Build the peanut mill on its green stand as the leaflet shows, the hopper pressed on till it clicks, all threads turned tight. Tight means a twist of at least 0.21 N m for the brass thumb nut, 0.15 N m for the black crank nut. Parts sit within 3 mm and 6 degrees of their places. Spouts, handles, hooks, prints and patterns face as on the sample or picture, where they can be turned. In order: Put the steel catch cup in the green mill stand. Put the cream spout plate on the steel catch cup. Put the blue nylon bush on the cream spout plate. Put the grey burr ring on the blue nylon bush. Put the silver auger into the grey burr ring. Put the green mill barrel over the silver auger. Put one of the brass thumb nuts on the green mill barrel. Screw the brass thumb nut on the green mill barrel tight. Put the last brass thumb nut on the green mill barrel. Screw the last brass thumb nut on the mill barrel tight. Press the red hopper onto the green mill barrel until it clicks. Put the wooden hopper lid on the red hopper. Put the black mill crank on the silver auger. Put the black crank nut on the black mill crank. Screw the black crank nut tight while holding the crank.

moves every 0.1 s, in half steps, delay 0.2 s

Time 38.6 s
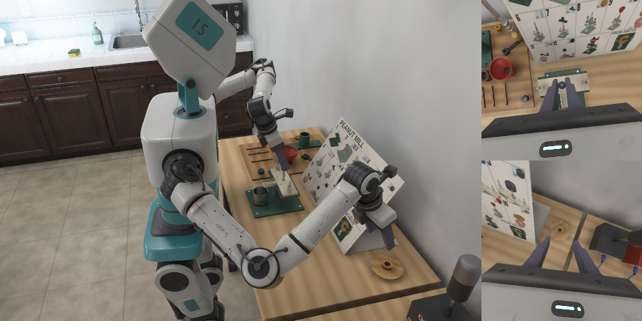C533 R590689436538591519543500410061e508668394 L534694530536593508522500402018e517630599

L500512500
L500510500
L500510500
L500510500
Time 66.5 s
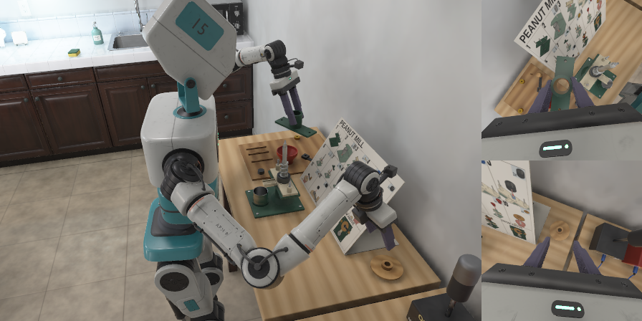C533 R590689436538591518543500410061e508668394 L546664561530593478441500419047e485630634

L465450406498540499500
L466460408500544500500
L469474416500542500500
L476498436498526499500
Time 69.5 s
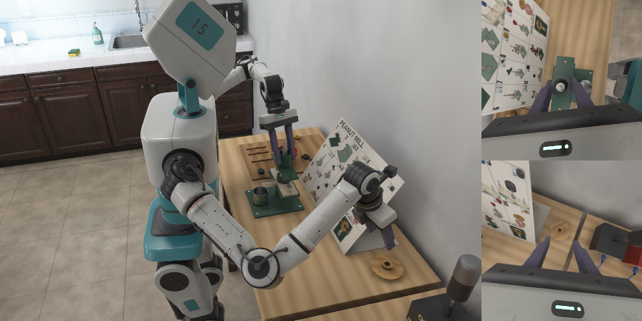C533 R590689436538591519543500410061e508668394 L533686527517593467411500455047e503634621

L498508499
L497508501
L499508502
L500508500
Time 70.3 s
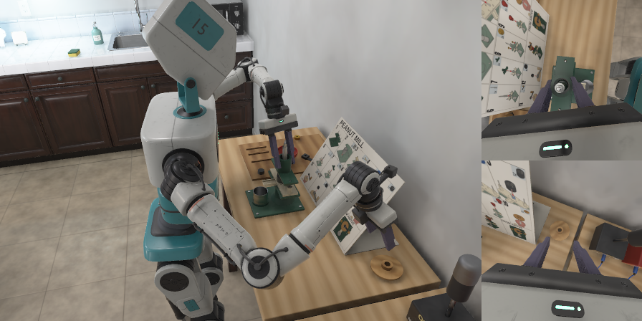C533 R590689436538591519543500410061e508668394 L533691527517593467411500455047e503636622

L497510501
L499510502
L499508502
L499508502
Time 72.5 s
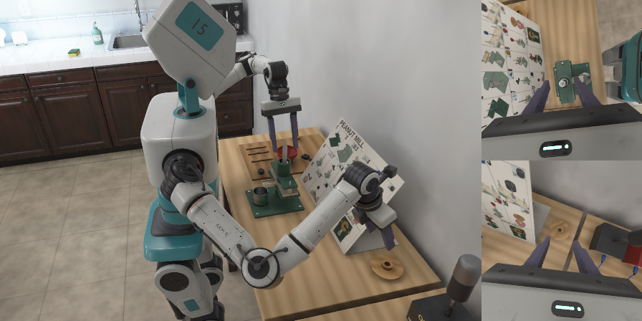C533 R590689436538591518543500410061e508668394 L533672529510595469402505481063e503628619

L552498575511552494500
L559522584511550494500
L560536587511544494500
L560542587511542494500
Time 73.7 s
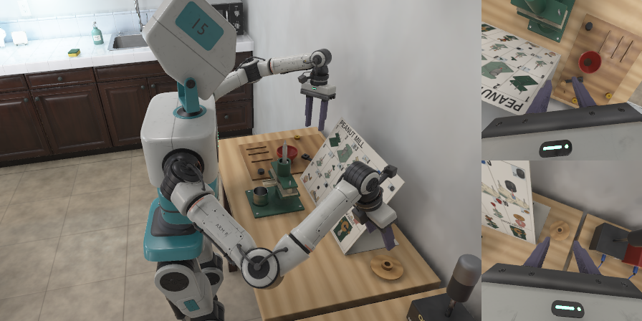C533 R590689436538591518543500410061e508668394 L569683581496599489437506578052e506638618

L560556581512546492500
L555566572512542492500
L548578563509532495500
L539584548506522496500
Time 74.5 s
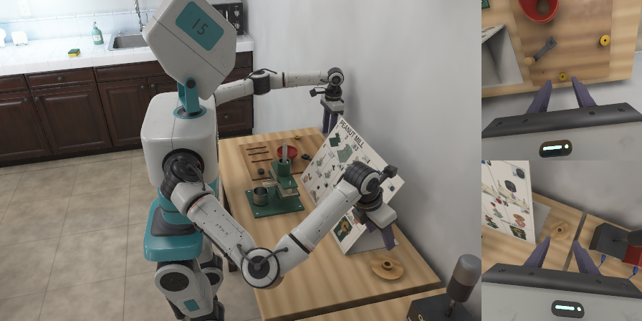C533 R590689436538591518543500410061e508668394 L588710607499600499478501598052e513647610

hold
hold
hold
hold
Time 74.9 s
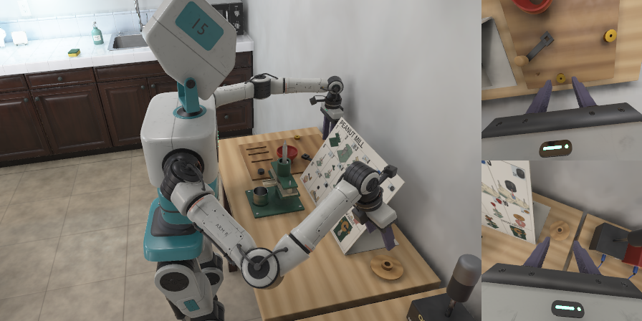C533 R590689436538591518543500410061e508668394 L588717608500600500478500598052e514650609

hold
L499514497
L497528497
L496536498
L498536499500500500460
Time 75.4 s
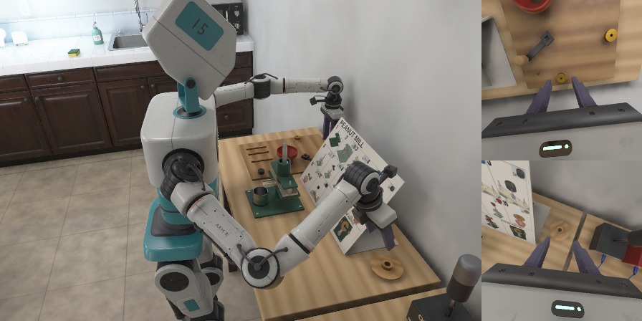C533 R590689436538591519543500410061e508668394 L589718608500600500478500598052e513650609

L500526500500500500460
L498516499500500500460
hold
L500500500500500500461
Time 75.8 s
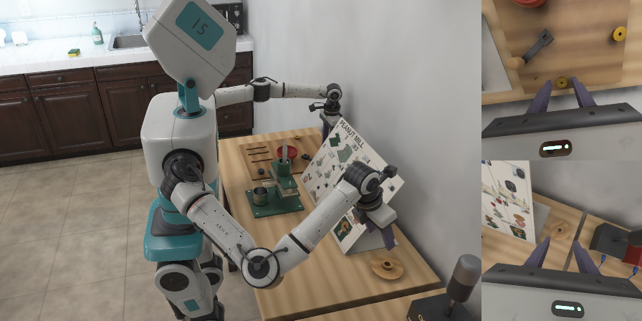C533 R590689436538591519543500410061e508668394 L588725608500600500478500598052e513654609

hold
hold
hold
hold
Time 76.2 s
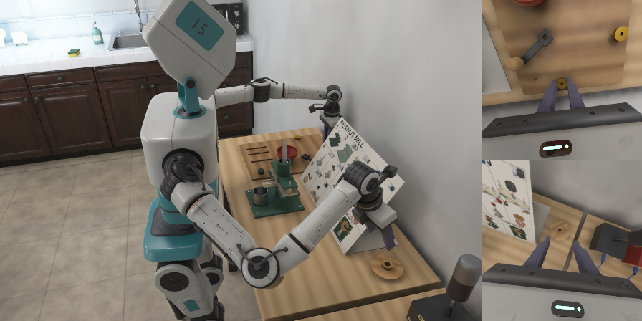C533 R590689436538591519543500410061e508668394 L588726608500600500478500598025e513654609

hold
L500482500
L496460498
L483438493500496500500
L467424485500490500500
L452418474500476500500
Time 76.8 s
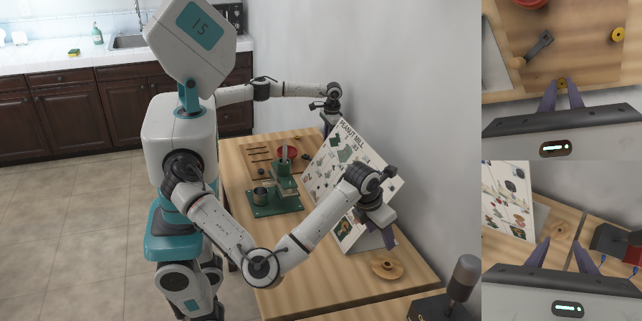C533 R590689436538591519543500410061e508668394 L588722607500600500478500598025e513652610

L439420464499464502500
L434426456499460502500
L436430450499456502500
L439432443499440502500
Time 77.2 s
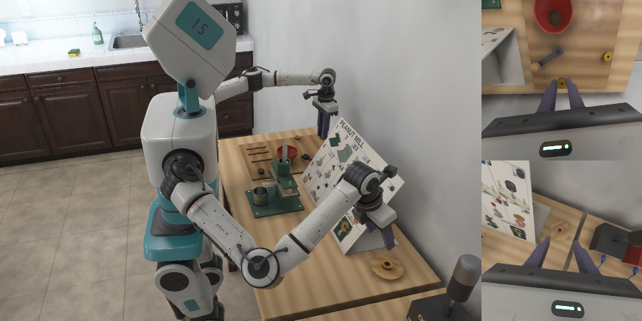C533 R590689436538591519543501410061e508668394 L578705602501600500462500593025e505645620

L441432439497424501500e485466511
L441432437497420501500
L442432435497424503500e492454499
L444434432498426504500e494448493
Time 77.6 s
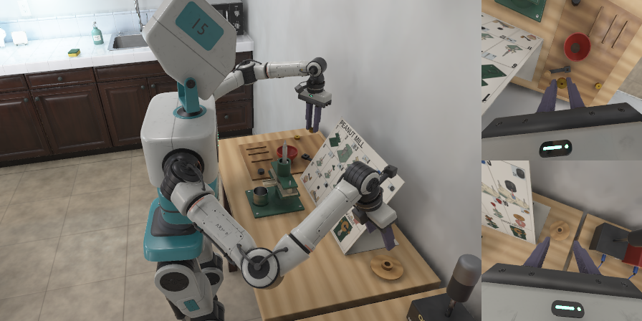C533 R590689436538591519543501410061e508668394 L565690590501600501426500568025e500640625

L444436430499424502500e495438487
L445438428499420502500e496442483
L448440425497418501500e496436477
L451448419497418501500e500436468
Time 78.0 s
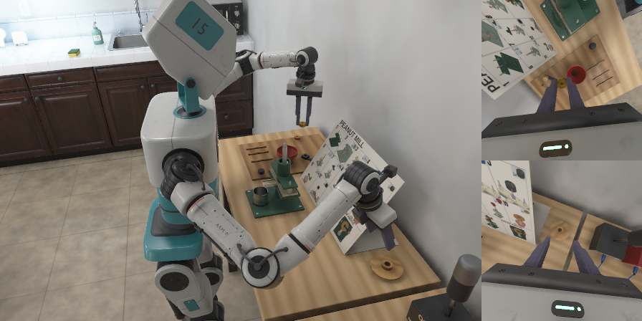C533 R590689436538591518543500410061e508668394 L553675576501600501401500517025e498628624

L453452414499416502500
L459460410499414502500
L466468408500412500500
L474476410500410500500
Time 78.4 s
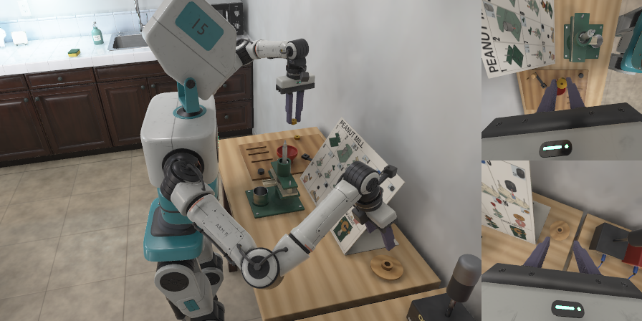C533 R590689436538591518543500410061e508668394 L541663559500600500410500456025e498615617

L481480408498410499500e509448437
L490484403498412499500e509448426
L497490397498416499500e511456416
L502504404498418499500
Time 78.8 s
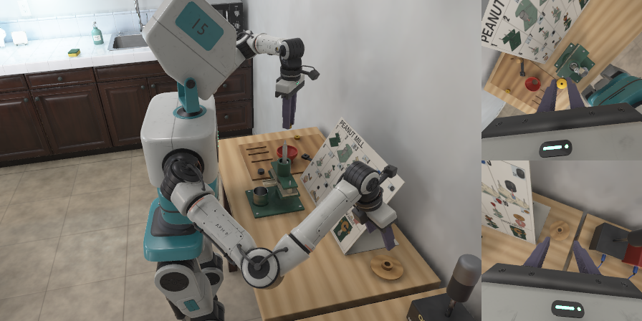C533 R590689436538591518543500410061e508668394 L535658539500600501456500410025e501604604

L508520417498420499500
L510546437498436499500
L507574455500456500500e524520467
L505596476500472500500
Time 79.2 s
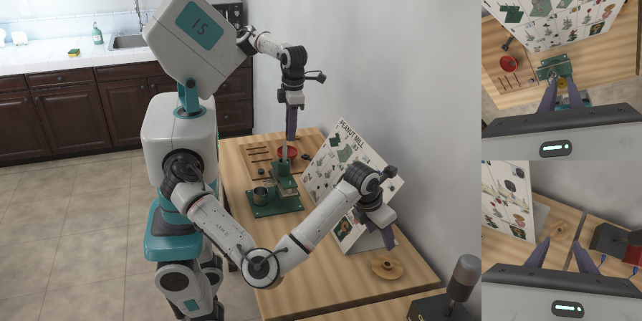C533 R590689435538591518543500410061e508668394 L536658518500600500517500401025e504597586

L501602492498482499500
L498594499498490499500
L499582502
L500558500
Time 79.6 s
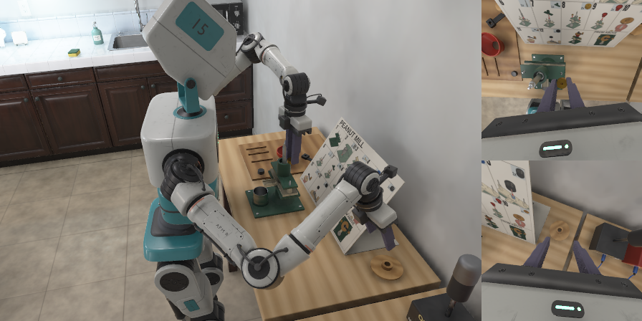C533 R590689436538591518543500410061e508668394 L537678512500600500541500409025e509602581

L500534500
L500514500
hold
hold
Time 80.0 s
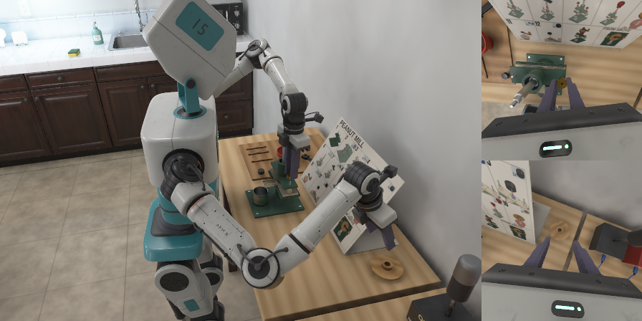C533 R590689436538591519543500410061e508668394 L537691512500600500542500409025e512607581

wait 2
L500500500
L500504500501500498500
L500508500
L500508500
L499510502
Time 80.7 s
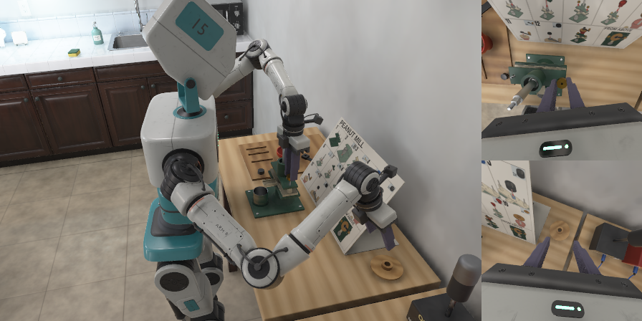C533 R590689436538591519543500410061e508668394 L537692512501600500542500409025e513607581

L499510502
L500510500
L502510501
L500510500
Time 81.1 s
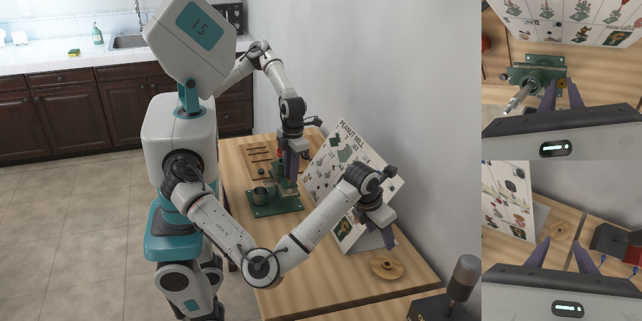C533 R590689436538591519543500410061e508668394 L536694512501600500542500409025e513608581

L500510500
L500508500
hold
hold
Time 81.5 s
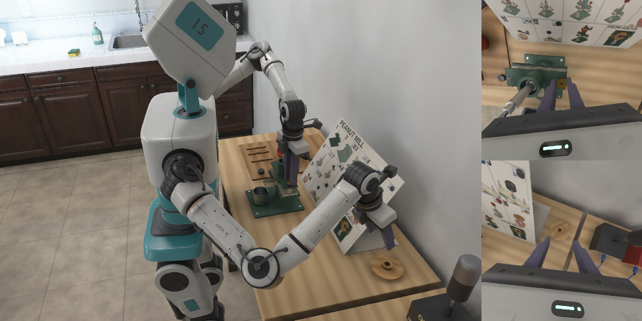C533 R590689436538591519543500410061e508668394 L537697512501600500542500409025e514609581

L501500498500546500500
L501500498502592501500
L501500498502610501500e512524507
L501500498502610501500
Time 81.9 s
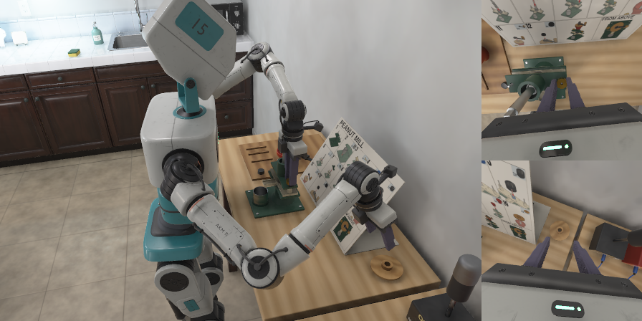C533 R590689436538591519543500410061e508668394 L536697512501600500520500402025e514610581

L500500500502610501500
L500500500502610501500
L500500500502612501500
L500500500502612501500e507520503
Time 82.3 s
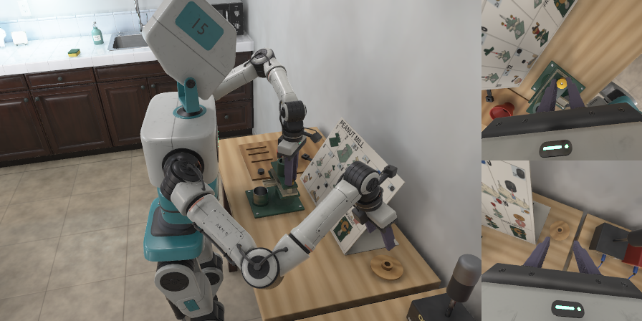C533 R590689436538591519543500410061e508668394 L536697512501600500433501426025e518617583

L502500501502610501500
L502500501502610501500
L502500501502610501500
L502500501500610500500
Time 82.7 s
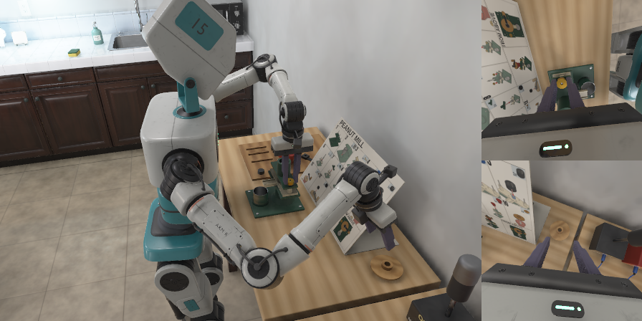C533 R590689436538591519543500410061e508668394 L536697512500600500401501490025e519621584

L501500503500610500500e503514503
L504500502502612501500
L504500502502612501500
L504500502502610501500
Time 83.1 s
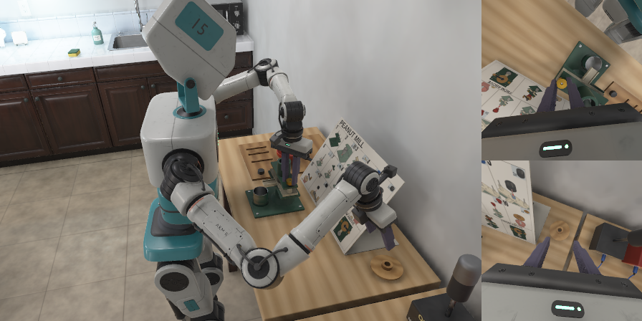C533 R590689436538591518543500410061e508668394 L536697512501600500425500567025e520625585

L504500502502610501500
L504500502502610501500e503508499
L504500502500610500500
L504500500500610500500
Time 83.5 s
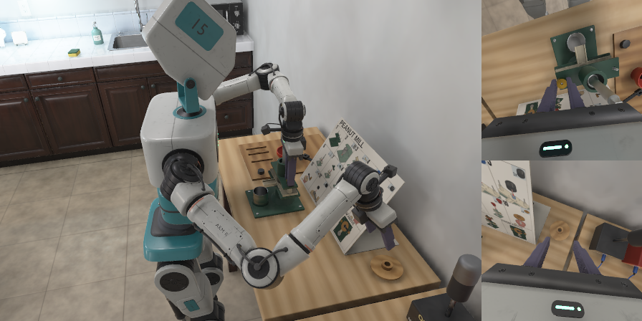C533 R590688436538591518543500410061e508668394 L536697512500600500500500600025e521630586

L504500500501610498500
L504500500501604498514
L504500500500572500500
L504500500500536500500
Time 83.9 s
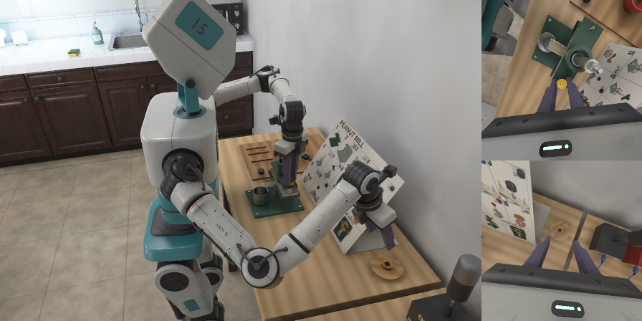C533 R590688436538591519543500410061e508668394 L536697512500600500573500568025e522633586

L503500499501514498500
hold
L498500499
hold
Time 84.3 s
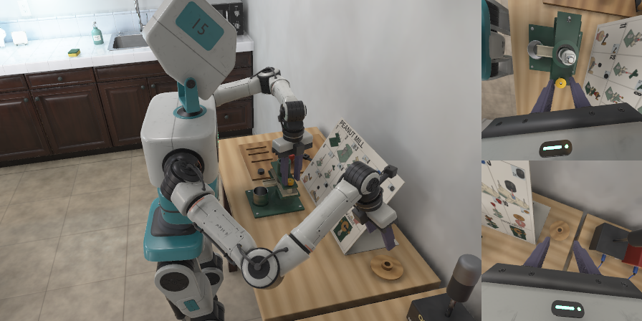C533 R590689436538591519543500410061e508668394 L536697512501600501588499547039e522634586

hold
hold
L500500500500454500500
L500500500500406500500e497486501
L499500497500390500500
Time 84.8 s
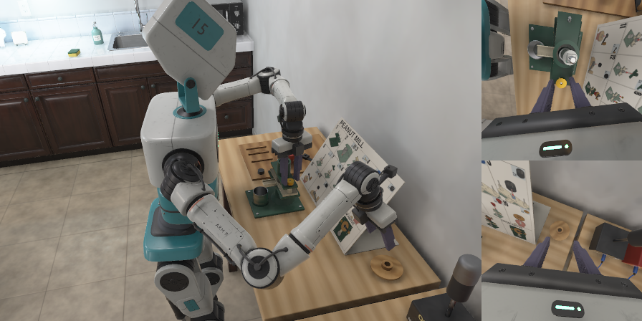C533 R590689436538591519543500410061e508668394 L536697512501600501586499551039e522634586

L499500497498390499500
L500500500498388499500
L502500501500388500500e496480500
L500500500500390500500
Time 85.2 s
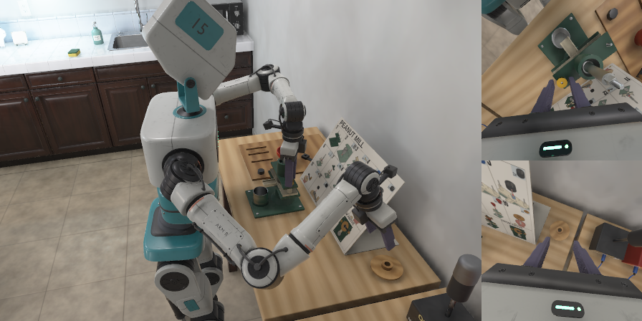C533 R590689436538591519543500410061e508668394 L536697512501600501522499598039e522631585

L498500499498390499500
L500500500498388499500
L502500501500388500500
L501500498500390500500e493476495
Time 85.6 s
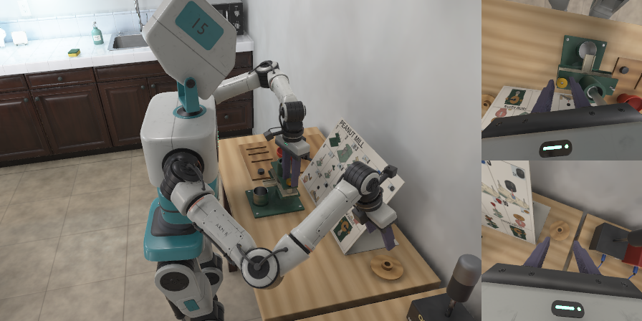C533 R590689436538591519543500410061e508668394 L536697512501600501442500581039e521627585

L501498498498390499500
L500498500498390499500
L499500502500390500500
L500500500500388500500
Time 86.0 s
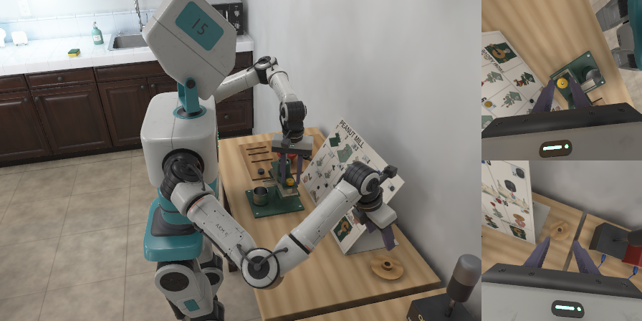C533 R590689435538591518543500410061e508668394 L536697512500600500401500511039e519623585

L502500501501388498500
L500500500501390498500e490472494
L500500500498390499500
L500500500498390499500
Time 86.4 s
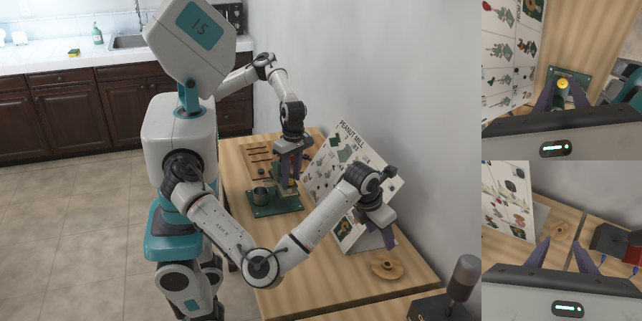C533 R590689436538591519543500410061e508668394 L536697512500600501425501434039e518619584

L500500500500390500500
L500500500500388500500e488468487
L500500500501388498500
L500500500501390498500
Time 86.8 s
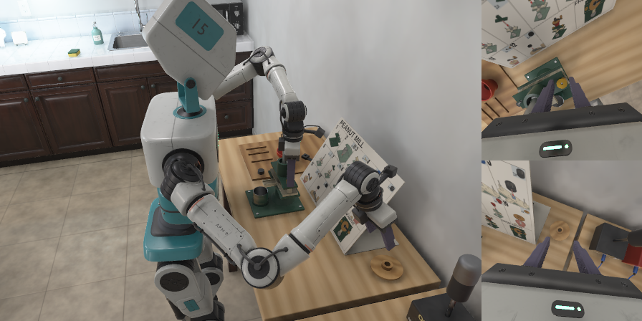C533 R590689436538591519543500410061e508668394 L536697512500600500509500400039e515612582

L500500500498390499500
L500498500498390499500
L500500500500396500461
L500500500500428500500
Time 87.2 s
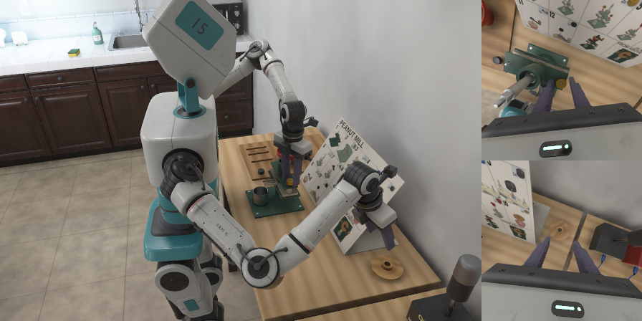C533 R590689436538591519543500410061e508668394 L536697512501600500580500440039e512605579

L500500500500464500500
L500500500500488500500
L500500500
hold
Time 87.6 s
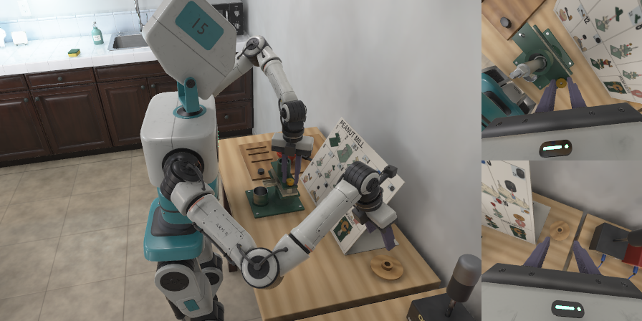C533 R590689436538591518543500410061e508668394 L536697512500600501596500471025e511603577

hold
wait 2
L503500499500546500500
L503500499500592500500
L503500499500610500500
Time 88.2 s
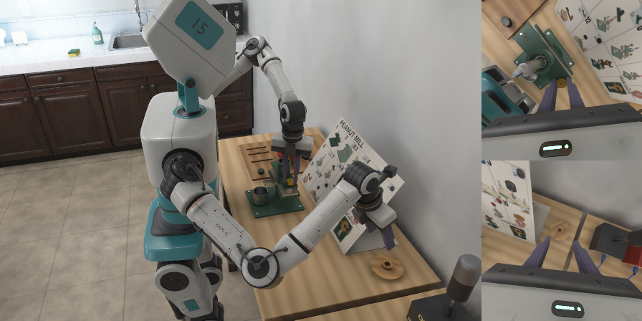C533 R590689436538591519543500410061e508668394 L536697512500600501595500467025e511603577

L503500499500612500500e512526513
L503500499500612500500
L503500499500610500500
L503500499502612501500
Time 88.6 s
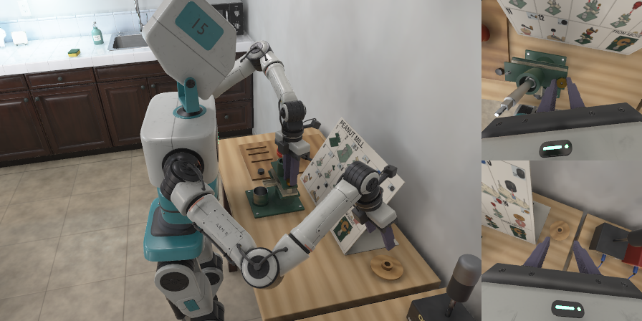C533 R590689436538591518543500410061e508668394 L536697512501600501542500409025e514608580

L502500501502612501500
L502500501502612501500
L502500501502612501500
L502500501500612500500e507518503
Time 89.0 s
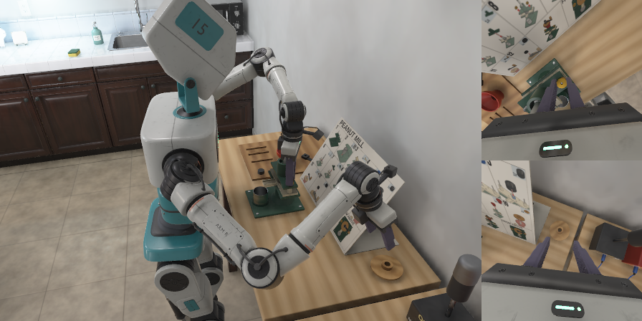C533 R590689436538591519543500410061e508668394 L536697512501600500461501408025e516615583

L502500501500610500500
L502500501502610501500
L502500501502610501500
L502500501502610501500
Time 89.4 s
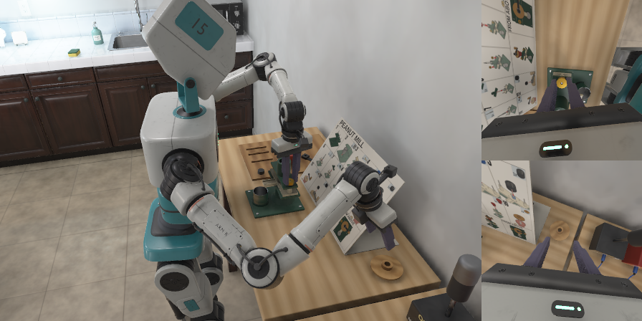C533 R590688436538591519543500410061e508668394 L536697512501600500406501466025e518620584

L502500501500612500500
L504500502502612501500
L504500502502610501500e504514500
L504500502502610501500
